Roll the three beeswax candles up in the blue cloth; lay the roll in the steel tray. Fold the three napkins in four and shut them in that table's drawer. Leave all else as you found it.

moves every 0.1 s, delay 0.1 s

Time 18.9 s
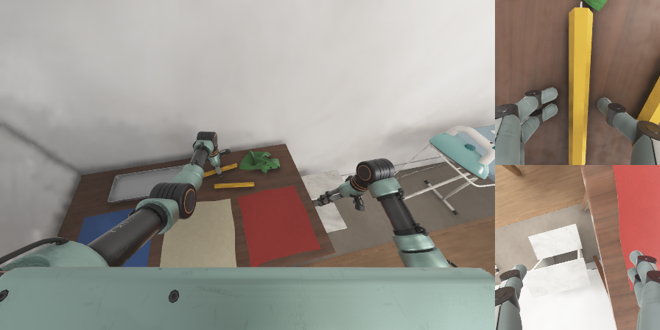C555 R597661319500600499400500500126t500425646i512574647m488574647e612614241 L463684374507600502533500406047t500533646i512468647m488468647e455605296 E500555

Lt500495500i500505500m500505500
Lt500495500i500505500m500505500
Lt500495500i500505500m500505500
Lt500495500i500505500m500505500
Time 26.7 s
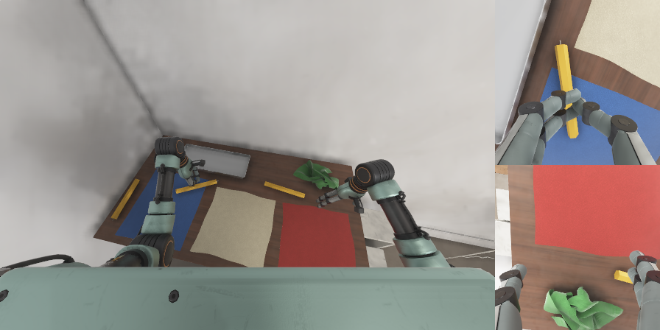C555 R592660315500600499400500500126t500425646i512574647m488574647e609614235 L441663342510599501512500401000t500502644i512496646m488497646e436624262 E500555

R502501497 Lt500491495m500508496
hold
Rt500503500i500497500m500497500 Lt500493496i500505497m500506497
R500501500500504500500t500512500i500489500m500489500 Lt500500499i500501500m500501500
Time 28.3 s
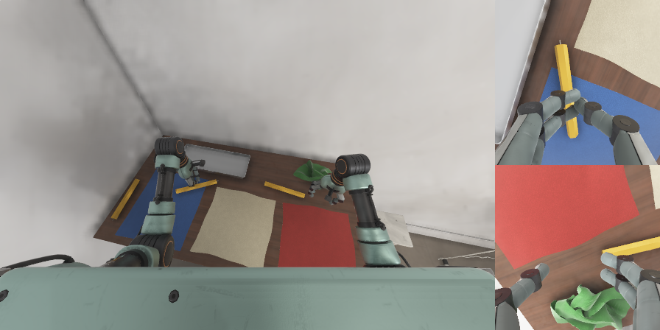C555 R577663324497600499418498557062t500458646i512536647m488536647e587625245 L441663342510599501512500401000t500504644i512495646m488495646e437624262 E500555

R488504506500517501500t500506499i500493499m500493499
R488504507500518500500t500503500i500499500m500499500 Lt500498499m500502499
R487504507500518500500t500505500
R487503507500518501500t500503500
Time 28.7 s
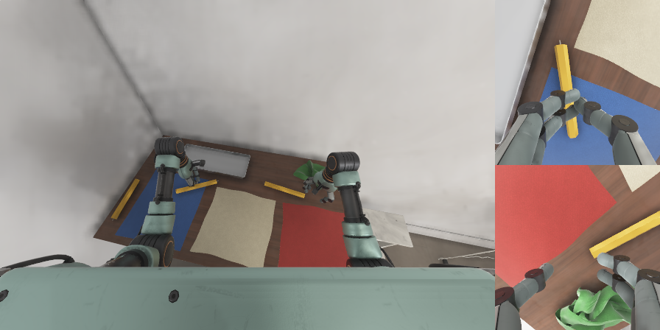C555 R570664328496600499439498579055t500462645i512534646m488534646e578626248 L441663342510599501512500401000t500504645i512495646m488496647e437624262 E500555

R487503507500518501500t500502500i500502500m500502500 Lm500502499
R488504507500518501500i500501500m500501500 Li500502499
R488504507500518501500
R487504507500517501500
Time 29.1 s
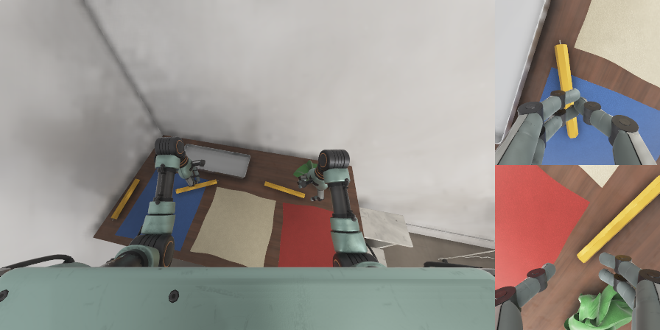C555 R565665331495600500460498592055t500463645i512535646m488535646e571627251 L441663342510599501512500401000t500504645i512495646m488496646e437624262 E500555

R487504507500517500500
R488503507500517500500
R488503507500516501500
R488504506500516501500
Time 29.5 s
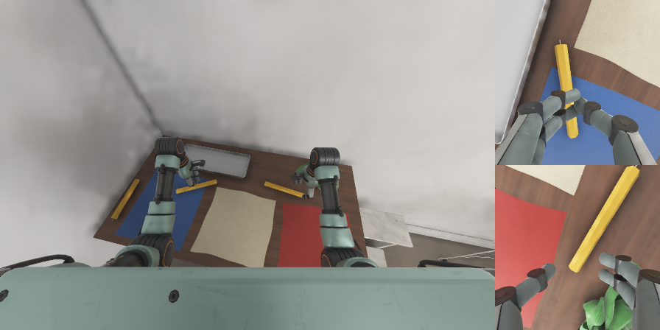C555 R559667335494600501485499599055t500463645i512535646m488535646e564627254 L441663342510599501512500401000t500504645i512495646m488496646e437624262 E500555

R489504506500516501500
R489503506500515501500
R490502505500514501500
R490503505500513500500
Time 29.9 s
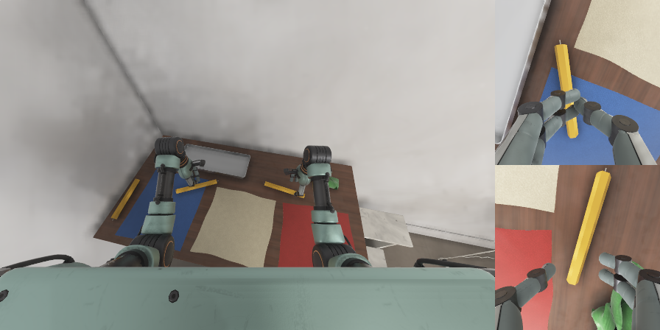C555 R553668338493600501510499599055t500463645i512535646m488535646e559626256 L441663342510599501512500401000t500504645i512495646m488496646e437624261 E500555

R491503505500513500500
R492502504500512501500
R492502503500511501500
R493502503500510501500
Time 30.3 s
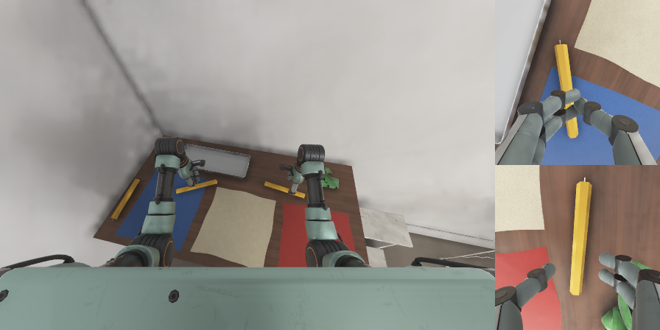C555 R549669341493600502526500596055t500463645i512535646m488535646e554625258 L441663342510599501512500401000t500504645i512495646m488496646e437624261 E500555

R495502503500508500500
R497502501500505500500
hold
hold
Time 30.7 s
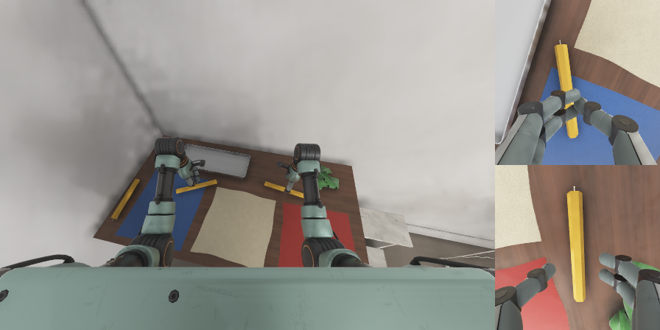C555 R547669342493600502534500594055t500463645i512535646m488535646e553625259 L441663342510599501512500401000t500504645i512495646m488496646e437624261 E500555

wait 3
R502501498
R502501497
hold
hold
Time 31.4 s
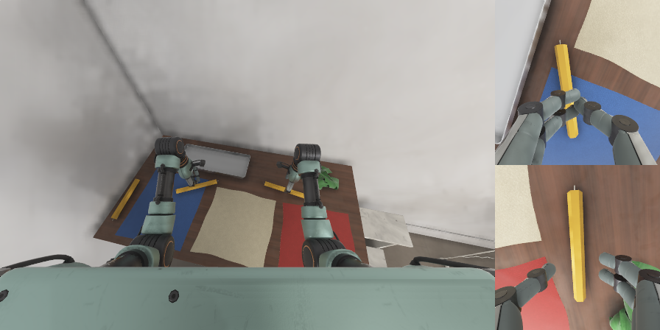C555 R547669341493600502534500594055t500463645i512535646m488535646e553625258 L441663342510599501512500401000t500504645i512495646m488496646e437624261 E500555

hold
hold
hold
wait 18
Rt500499500i500501500m500501500
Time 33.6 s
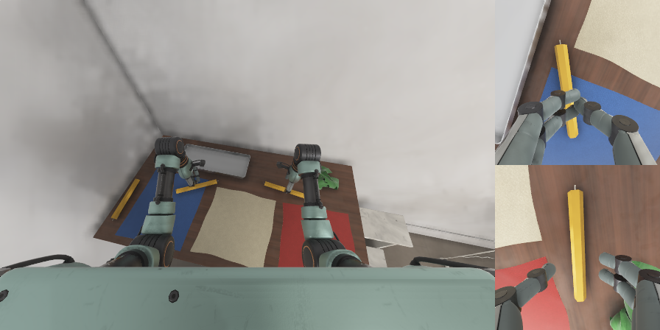C555 R547669341493600502534500594055t500463645i512535646m488535646e553625259 L441663342510599501512500401000t500504645i512495646m488496646e437624261 E500555

Rt500493502i500507502m500507502
Rt500483504i500519503m500519503
Rt500473502i500531501m500531501
Rt500470498i500531498m500531498
Rt500480497i500521497m500521497
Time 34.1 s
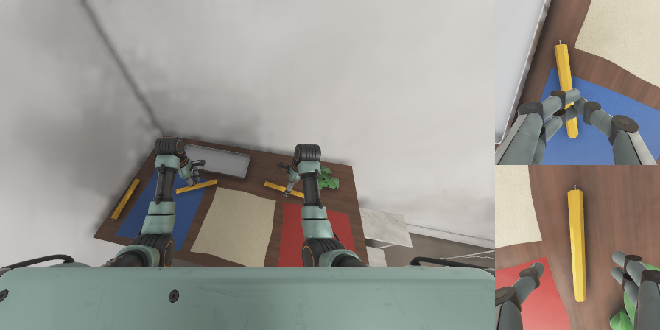C555 R547669341493600502534500594118t500433647i512568648m488568648e553625259 L441663342510599501512500401000t500504645i512495646m488496646e437624261 E500555

Rt500488498
Rt500494498
Rt500497499
Rt500502500i500498500m500498500
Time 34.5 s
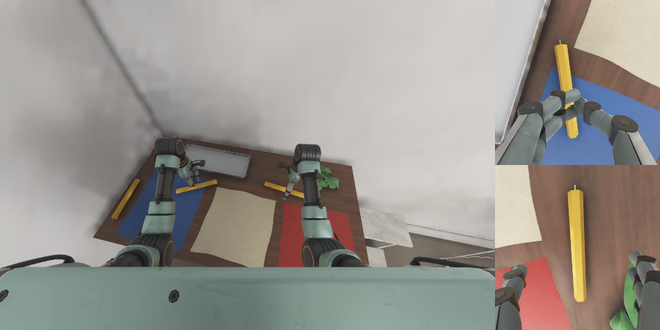C555 R547669341493600502534500594126t500425645i512574647m488574647e553625259 L441663342510599501512500401000t500504645i512495646m488496646e437624261 E500555

R501502499t500511500i500490500m500490500
R501505499t500512500i500489500m500489500
R501506498t500511499i500490499m500490499
R501507498t500508499i500490499m500490499
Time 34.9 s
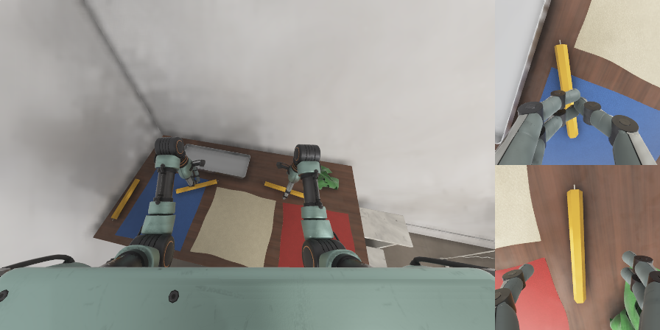C555 R547671341493600502534500594108t500437646i512562647m488562647e553625258 L441663342510599501512500401000t500504645i512495646m488496646e437624261 E500555

R501508499500500499500t500506500i500489500m500489500
R500509499t500505500i500488500m500488500
R500508499t500505500i500488499m500488499
R501508498t500507500i500488495m500488495
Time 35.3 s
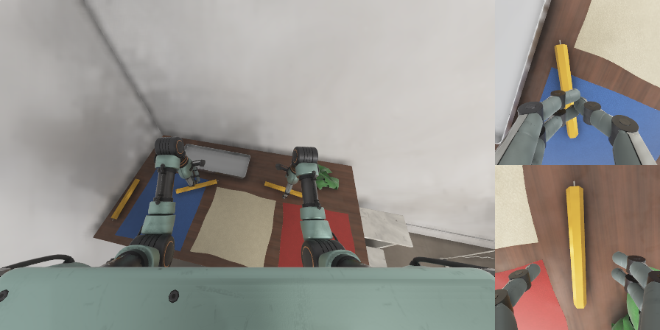C555 R547674342494600502534500594084t500445646i512546646m488546646e553625258 L441663342510599501512500401000t500504645i512495646m488496646e437624261 E500555

R501508498500501499500t500508500i500488490m500488490
R500509499t500509500i500487486m500487486
R500508499t500509496i500489489m500489489
R501507499500500500500t500509492i500491493m500491493
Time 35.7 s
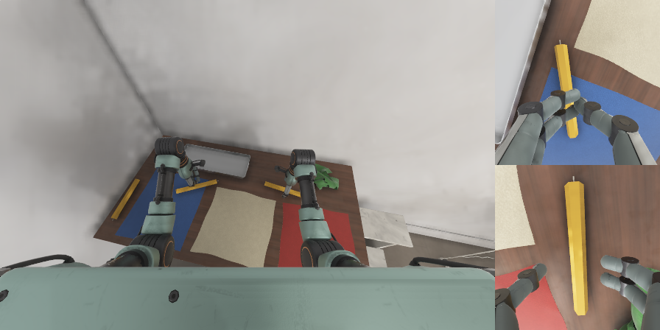C555 R547678342495600502535500594057t500456644i512530632m488530632e552625258 L441663342510599501512500401000t500504645i512495646m488496646e437624261 E500555

R501506498499500499500t500509489i500497498m500497498
R501505499t500512487i500497499m500497499
R500504499t500510491
Rt500508497i500499500m500499500
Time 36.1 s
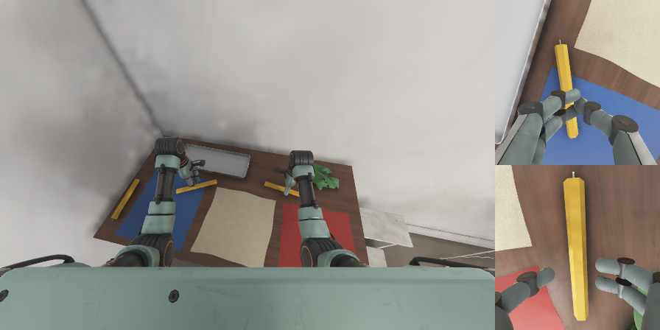C555 R547680342496600501535500594041t500469631i512527631m488527631e552625258 L441663342510599501512500401000t500504645i512495646m488496646e437624261 E500555

R501502498t500501503i500494498m500494498
Rt500496502i500499500m500499500
Rt500502498
Rt500503497
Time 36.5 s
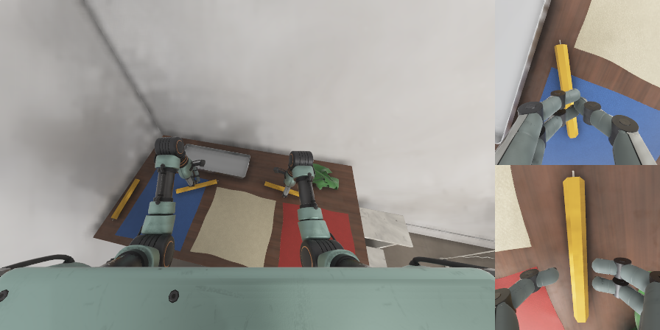C555 R547680342496600501535500594037t500471631i512525630m488525630e552625258 L441663342510599501512500401000t500504645i512495646m488496646e437624261 E500555

hold
hold
hold
hold
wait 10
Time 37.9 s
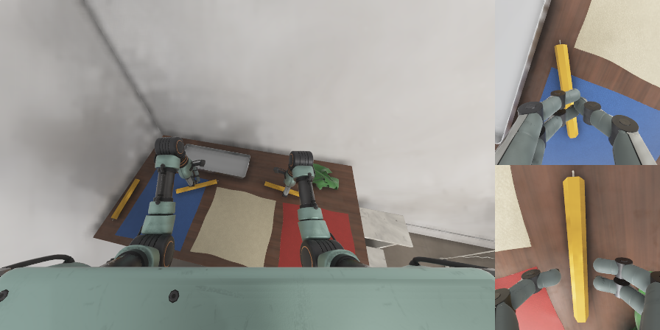C555 R547680342496600501535500594036t500473629i512525630m488525630e552625258 L441663342510599501512500401000t500504645i512495646m488496646e437624261 E500555

hold
hold
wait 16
R501503499
R501505499
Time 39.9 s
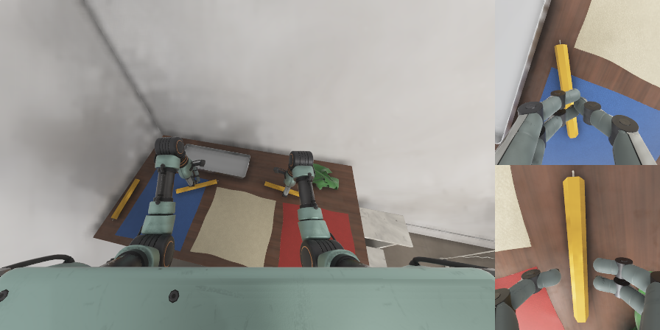C555 R547681342496600501535500594036t500473629i512525630m488525630e552625258 L441663342510599501512500401000t500504645i512495646m488496646e437624261 E500555

R500506498
R500506498
R501506498
R501506498
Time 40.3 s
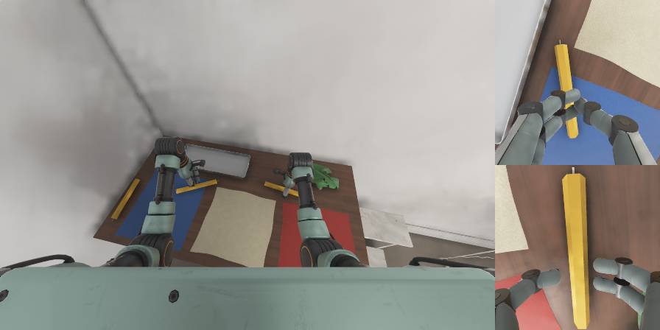C555 R547683342496600501535500594036t500473629i512525630m488525630e552625258 L441663342510599501512500401000t500504645i512495646m488496646e437624261 E500555

R501506498
R501506498
R501506499
R501505499
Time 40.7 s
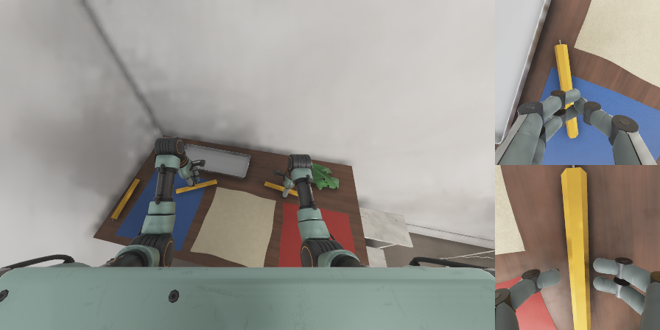C555 R546685342496600501535500594036t500473629i512525630m488525630e552625258 L441663342510599501512500401000t500504645i512495646m488496646e437624261 E500555

R501504499
R501503498
R501503498
R501504498
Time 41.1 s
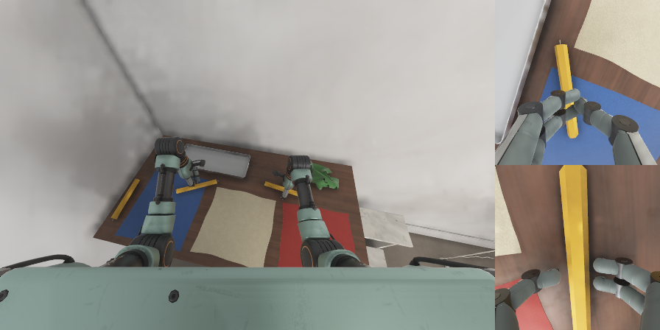C555 R546687342496600501535500594036t500473629i512525630m488525630e552625258 L441663342510599501512500401000t500504645i512495646m488496646e437624261 E500555

hold
R501503499
R501503499
R501503498
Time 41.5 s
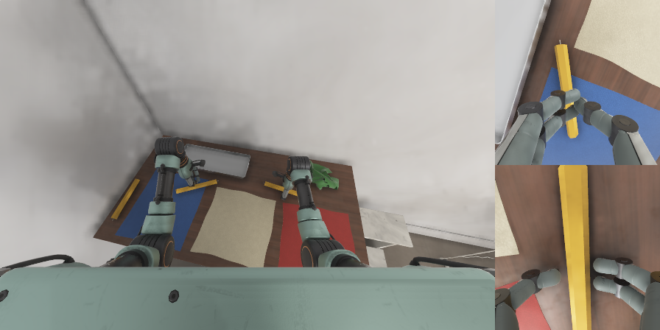C555 R546688342496600501535500594036t500473629i512525630m488525630e552625258 L441663342510599501512500401000t500504645i512495646m488496646e437624261 E500555

R501503498
hold
R501502498
R501503498
R501500498m500501501 L501500498
hold
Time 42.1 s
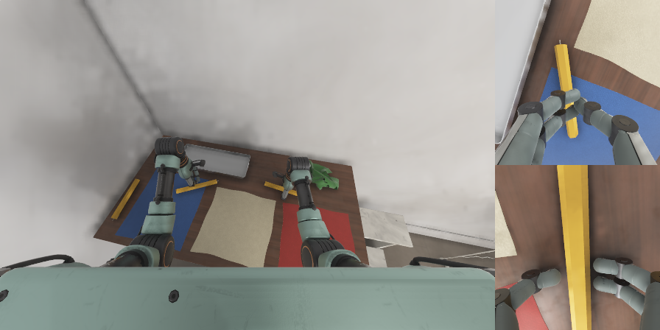C555 R547689342496600501535500594036t500473629i512525630m488525630e552625259 L441663342510599501512500401000t500504645i512495646m488496646e437624262 E500555

hold
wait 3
Rt500502500i500499500m500499500
Rt500505500i500495500m500495500
hold
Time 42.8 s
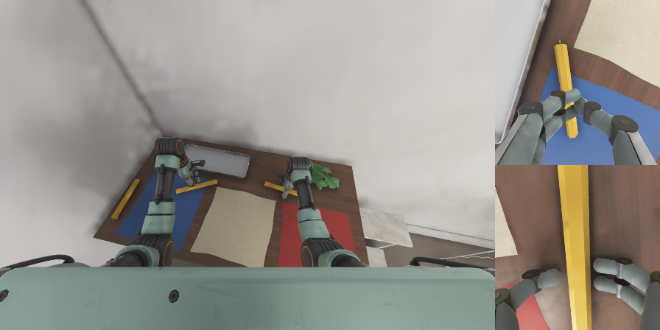C555 R546688342496600501535500594033t500475629i512524630m488525630e552625258 L441663342510599501512500401000t500504645i512495646m488496646e437624261 E500555

Rt500504500i500495500m500495500
Ri500495500m500495500
Rt500502500i500495500m500495500
Rt500503500i500495500m500495500
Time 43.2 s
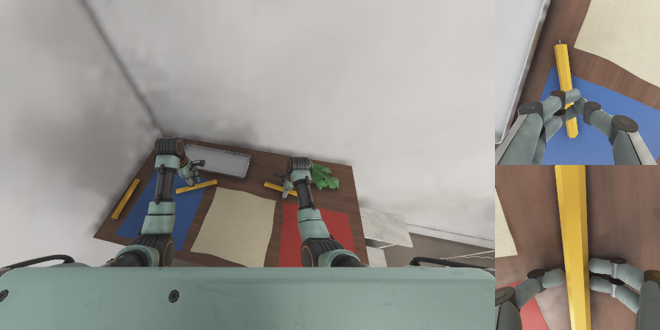C555 R546688342496600501535500594023t500478629i512518631m488519630e552625258 L441663342510599501512500401000t500504645i512495646m488496646e437624261 E500555

Rt500499500i500499500m500495500
Rt500500499m500500499
R501502498t500503498i500498499m500499499
hold
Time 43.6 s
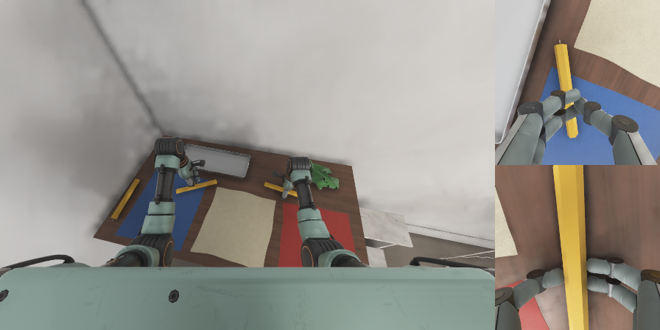C555 R546689342496600501535500594022t500478629i512517631m488517630e552625258 L441663342510599501512500401000t500504645i512495646m488496646e437624261 E500555

R501502499t500504499i500497499m500498500
Ri500497499
hold
Rm500498500
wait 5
R501501498
hold
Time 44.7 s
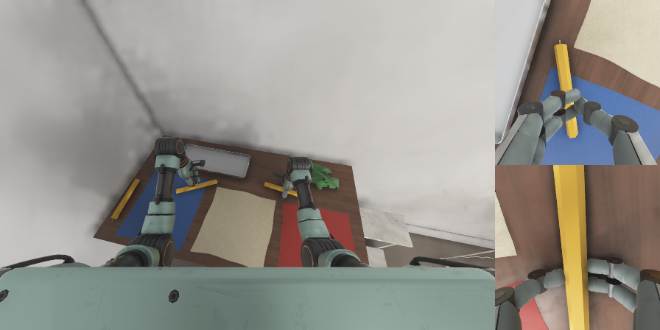C555 R547689342496600501535500594020t500479629i512517630m488517630e552625259 L441663342510599501512500401000t500504645i512495646m488496646e437624261 E500555

hold
R500502498
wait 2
R501498498
R501495498
R501492499
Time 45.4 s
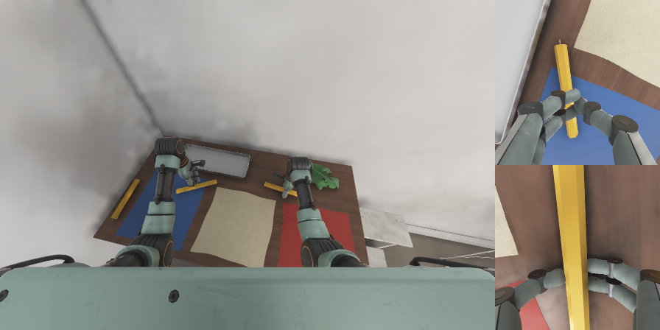C555 R546688341496600501535500594020t500479629i512517630m488517630e552625258 L441663342510599501512500401000t500504645i512495646m488496646e437624261 E500555

R500490499
R501489499
R501489498
R501489499
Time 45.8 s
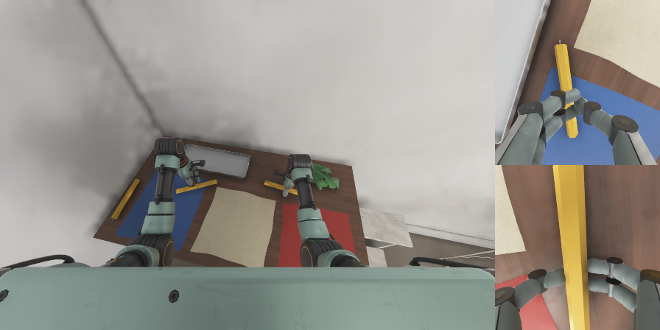C555 R546682342496600501535500594020t500479629i512517630m488517630e552625258 L441663342510599501512500401000t500504645i512495646m488496646e437624261 E500555

R501491499
R501492499
R501493498
hold
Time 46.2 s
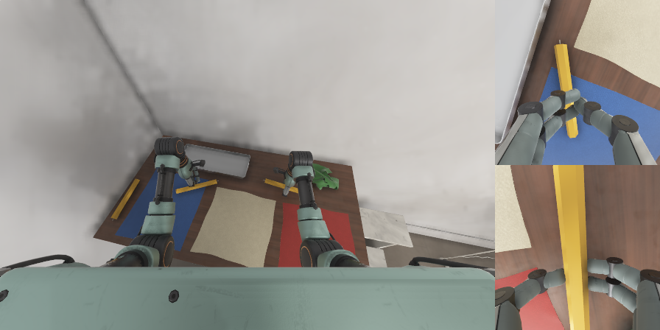C555 R546679342496600501535500594020t500479629i512517630m488517630e551625258 L441663342510599501512500401000t500504645i512495646m488496646e437624261 E500555

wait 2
Lt500499500i500501500m500501500
Lt500510504i500488504m500488504
Lt500536508i500467507m500469507
Lt500557504i500444503m500443502
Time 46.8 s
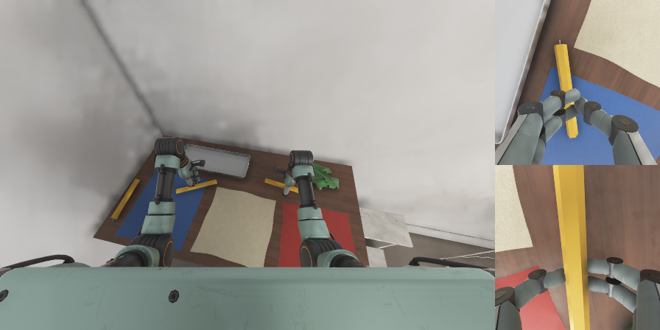C555 R546679342496600501535500594020t500479629i512517630m488517630e551625258 L441663342510599501512500401002t500509647i512490648m488490649e437624261 E500555

Lt500553498i500443496
Lt500535494m500467496
Lt500519495i500480495m500477495
Lt500510497m500486496
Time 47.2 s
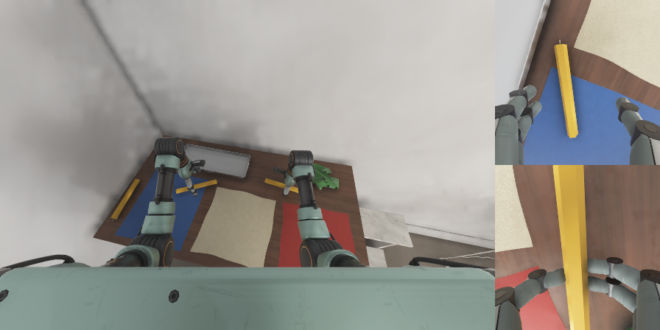C555 R546679342496600501535500594020t500479629i512517630m488517630e551625258 L441663342510599501512500401120t500569648i512429647m488434650e437624261 E500555

Lt500506498i500497499
Lt500497499i500504499m500501498
L501501499t500489499i500512500m500511499
L500502499500499501500i500512500
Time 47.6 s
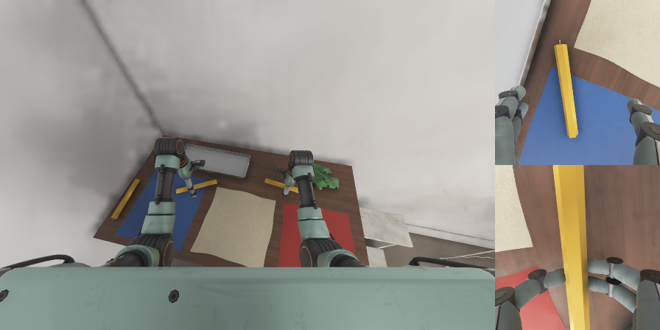C555 R546679342496600501535500594020t500479629i512517630m488517630e551625258 L441663342510599501512500401120t500568646i512432647m488432647e437624261 E500555

L500503500t500490500i500511500m500511500
L500504500500499501500t500493500i500511500m500511500
L500504500500498501500t500494500i500511500m500512500
L500504499t500495500i500511500m500511500
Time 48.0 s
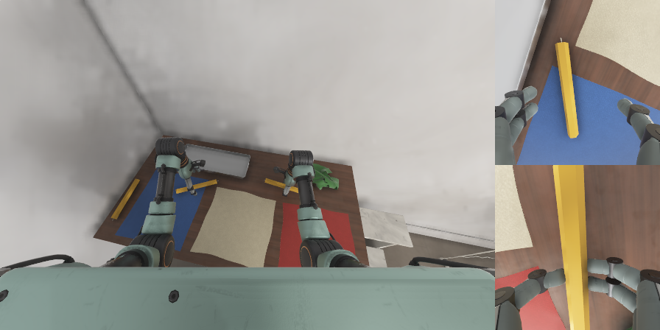C555 R546679342496600501535500594020t500479629i512517630m488517630e551625258 L441664342509600501514500401097t500558646i512444647m488444647e437624262 E500555

L500504499500499501500t500494499i500511498m500512497
L500505500500498501500t500493500i500511494m500512493
L500505500t500492500i500512488m500513487
L499504500500499501500t500491498i500512486m500512487
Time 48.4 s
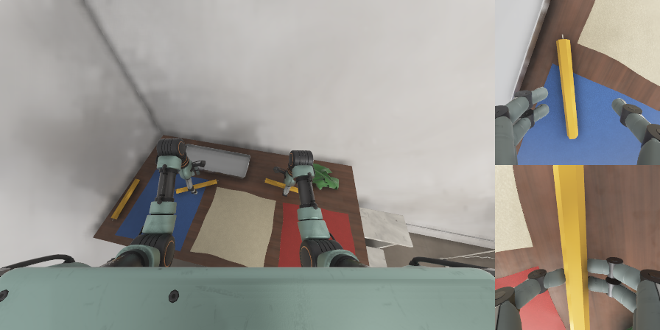C555 R546679342496600501535500594020t500479629i512517630m488517630e551625258 L440666343508600501517500401071t500550646i512461641m488463640e437624262 E500555

L499505500500498501500t500491495i500511490m500510491
L500505500500498501500t500491491i500503495m500503496
L500505500500498501500t500490488i500503499m500502499
L500505500500498501500t500489488i500503499m500502499
